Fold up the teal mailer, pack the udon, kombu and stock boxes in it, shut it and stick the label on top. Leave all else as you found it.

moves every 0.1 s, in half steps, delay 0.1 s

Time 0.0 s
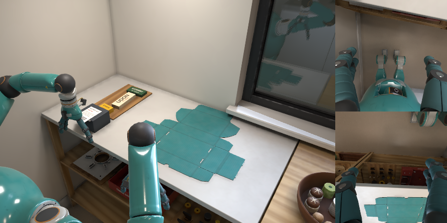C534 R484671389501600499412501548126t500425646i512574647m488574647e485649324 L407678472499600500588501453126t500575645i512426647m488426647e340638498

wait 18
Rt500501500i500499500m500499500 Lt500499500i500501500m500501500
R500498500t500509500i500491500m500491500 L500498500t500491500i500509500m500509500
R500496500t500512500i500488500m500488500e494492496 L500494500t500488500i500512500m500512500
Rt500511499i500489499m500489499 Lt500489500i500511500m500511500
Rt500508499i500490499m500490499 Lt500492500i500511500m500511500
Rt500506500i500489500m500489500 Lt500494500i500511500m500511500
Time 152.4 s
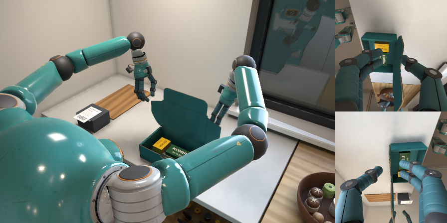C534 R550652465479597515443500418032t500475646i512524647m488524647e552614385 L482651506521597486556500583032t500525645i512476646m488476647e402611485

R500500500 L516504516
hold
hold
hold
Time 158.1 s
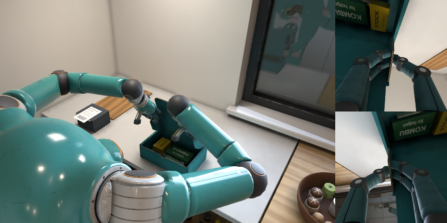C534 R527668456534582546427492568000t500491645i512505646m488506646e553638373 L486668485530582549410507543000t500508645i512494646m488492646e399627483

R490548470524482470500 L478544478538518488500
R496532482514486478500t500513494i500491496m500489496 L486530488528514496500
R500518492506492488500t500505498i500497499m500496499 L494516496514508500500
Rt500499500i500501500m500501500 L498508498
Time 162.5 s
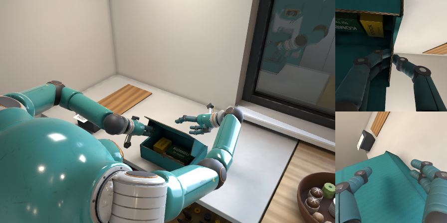C534 R521679488430553547569568526075t500453645i512545646m488546647e531651392 L481677479544561566416502554000t500508645i512494647m488493646e393635481

R478520498
R488510494500500500500
hold
hold
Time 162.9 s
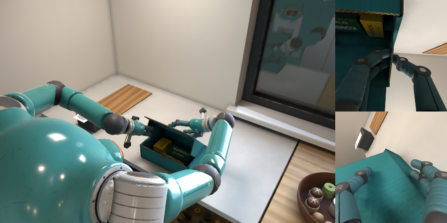C534 R514685488430553548569568526075t500453645i512545646m488546647e528655391 L481677479544561566416502555000t500508645i512494647m488493646e393635481

hold
Lt500490496i500507497m500507498
Lt500501500i500501500m500501500
R500500500 Lt500501500i500499500m500499500
Lt500502500i500497500m500497500
L500502502t500503500i500496500m500496500
Lt500507500i500491500m500493500
Li500493499
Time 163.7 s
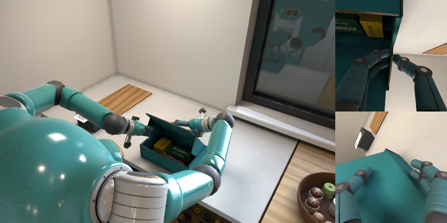C534 R513685488430553548569568526075t500453645i512545646m488546647e528656391 L481678479544562565416502554004t500511646i512491647m488489646e393635481

Lm500497500
hold
hold
L498494494
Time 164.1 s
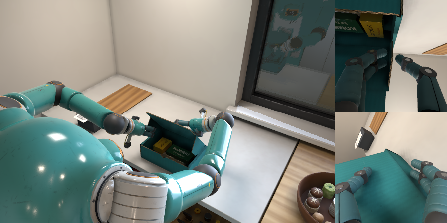C534 R513685488430553548569568526075t500453645i512545646m488546647e528656391 L481678479544561565416502554015t500517646i512484646m488485646e393635481

L492484484
L482480482504506506500t500499499m500499500
Rt500499500 L470480488510514516500t500493498i500504499m500504499
L462486500516524528500t500497500i500503500m500502500
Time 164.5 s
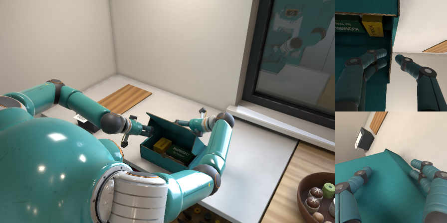C534 R513685488430553548569568526076t500453645i512545646m488546647e528656391 L478674476544561565418498557015t500516645i512484646m488484646e392634482

L458496518518534538500t500496498i500504499m500503499
L460500530517538544500t500492497i500506498m500507498e452430515
L464498532511540548500t500499500i500501500m500500501
L472490530499542546500t500496499i500503499m500503499
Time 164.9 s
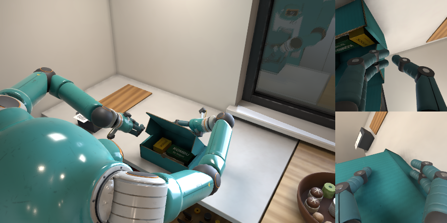C534 R513685488430553548569568526076t500453645i512545646m488546647e528656391 L469673480543566562440469574002t500508643i512489645m488489645e385623485

L482480528486544540500t500502503i500500502m500500502
L490468524474546532500t500500502i500502501m500503501
Rt500500501 L496462520464546526500t500499502i500502501
L500456512460544524500t500496500i500504500m500505500
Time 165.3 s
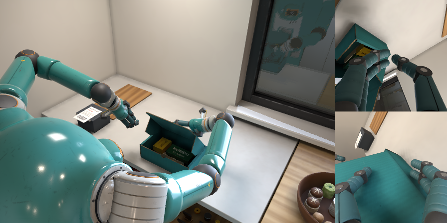C534 R513685488430553548569568526076t500452645i512545646m488546647e528655391 L466668486540583539477468592002t500509645i512490646m488490647e374606484

L502450504458544524500t500496500i500504500m500505500
L506442488458546524500i500504500
L508434468456548525500t500492496i500506497m500506497
L511432454458546524500t500483491i500512494m500513494
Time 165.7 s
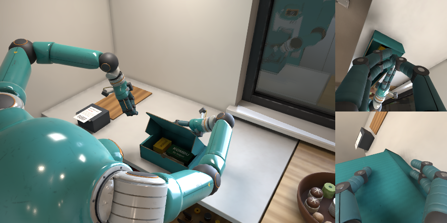C534 R514685488430553548569568526076t500452646i512545646m488546647e528655391 L466657484531595501512496599000t500505645i512494646m488495647e373595483

Rt500501499 L517432448460544522500t500482490i500513494m500514493
L537446444464540520500t500490495i500507497m500508496
L567468441472532516500t500497499i500502500m500502499
L589486441478524514500t500501500i500499500m500499500e630506488
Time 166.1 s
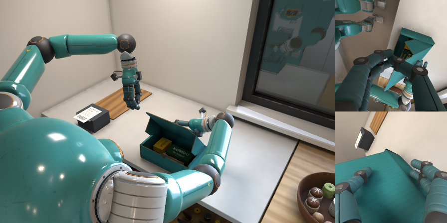C534 R513685488430553548569568526076t500453645i512545646m488546647e528655391 L472644472511594467540526588000t500502644i512496645m488497646e389593484

L601494441482520512500e636506474
L593498447486516508500e622510467
L572498457490512506500m500501500e594510467
L544500473492508504500i500501500e560508475
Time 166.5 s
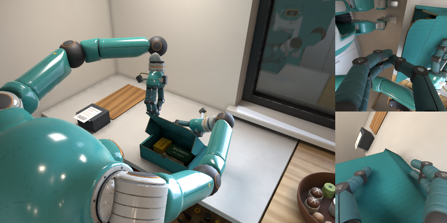C534 R514685488430553548569568526076t500453645i512545646m488546647e528656391 L490642461498590456549539578000t500504644i512495646m488495646e417595480

L518502490
hold
hold
L500500500t500498500m500502499
